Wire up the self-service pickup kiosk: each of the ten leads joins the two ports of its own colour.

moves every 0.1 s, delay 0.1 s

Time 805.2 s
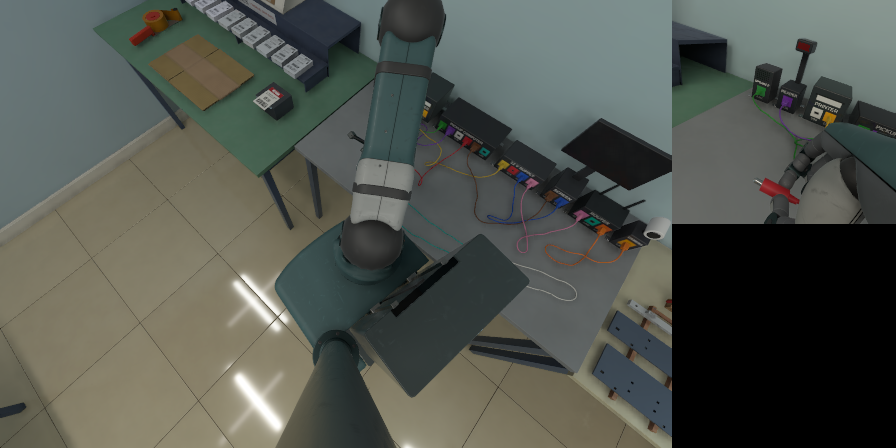C567 R525699409467590530565499576002t517534606i519556608m506545563e524566361 E462569

B524499448
R500500501500500500500 B527498443
B530498436
R501500500 B533498431
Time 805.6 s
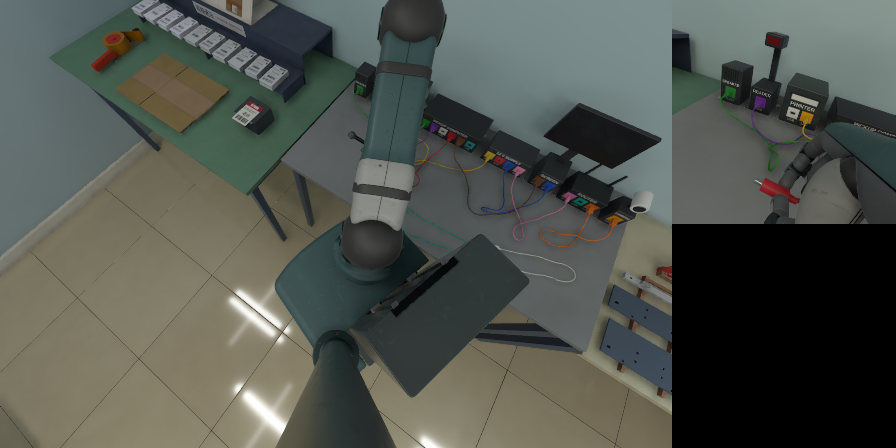C567 R525699409467590530565499576002t517534606i519556608m506545563e524566361 E462569

B535498428
R501500500 B537497423
B538497418
Rt501504498 B540496415
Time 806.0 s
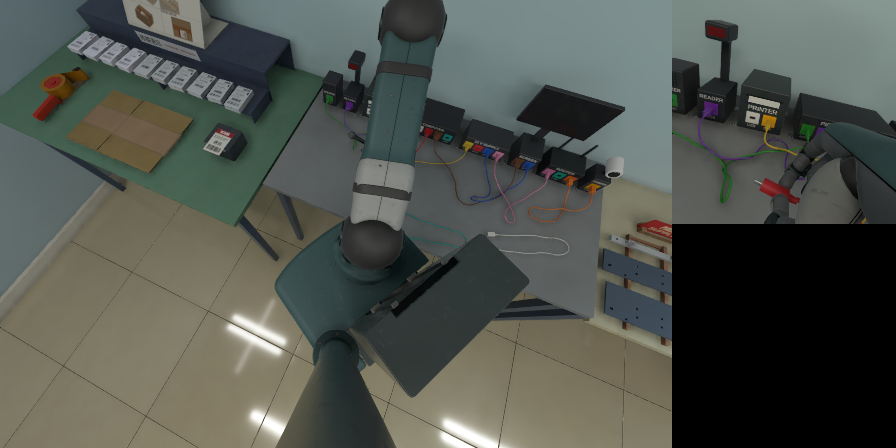C567 R525699409467590530565499576002t517534606i519556608m506545563e526566362 E462569

B541496415
B543496413
B543496413
B543496411
